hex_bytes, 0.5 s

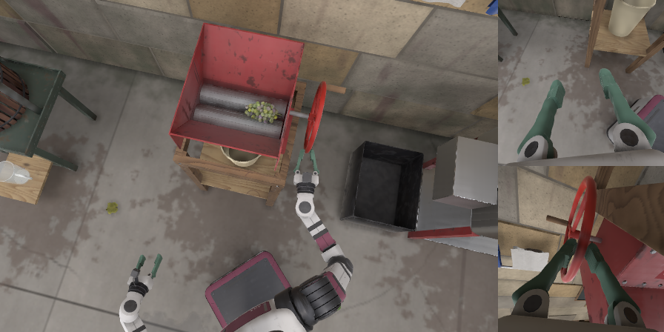R 212 1168 339, 8 2 100, -99 6 8, 17. L -405 1346 -52, 11 59 80, 97 -25 5, 60. Camera 1916, -1 97 24, 100 1 0

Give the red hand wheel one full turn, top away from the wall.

9647E28DF83D60677DEBB7FF7FE7FE7FF800801665
